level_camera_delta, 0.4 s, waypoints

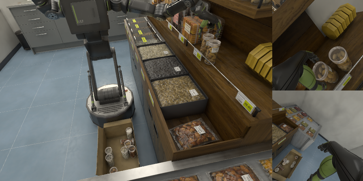R -303 106 891, 0 100 0, 17 0 -99, 96, tips 15 -12 123, 21 106 124, 4 106 125, -13 107 122, -28 104 102. L 383 393 895, 6 100 0, -99 6 11, 73, tips 15 -3 124, 24 -91 125, 6 -91 125, -10 -41 66, -22 -39 59. Camera 1419, -5 66 75, 100 8 0

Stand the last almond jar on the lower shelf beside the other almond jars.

R500500500500500500500 L496472500500500500499t500500500i500500500m500500500r500500500l501500501
